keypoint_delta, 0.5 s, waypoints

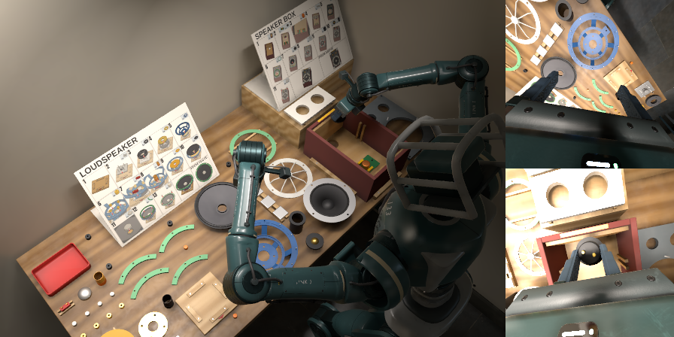R 301 1255 1149, -25 93 27, 71 -2 70, 37. L -6 1117 704, 0 100 0, -24 0 -97, 110. Base. Camera 1430, 0 81 59, 100 0 0

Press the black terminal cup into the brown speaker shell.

R500606492525499524473500473 L500500500 B500500500
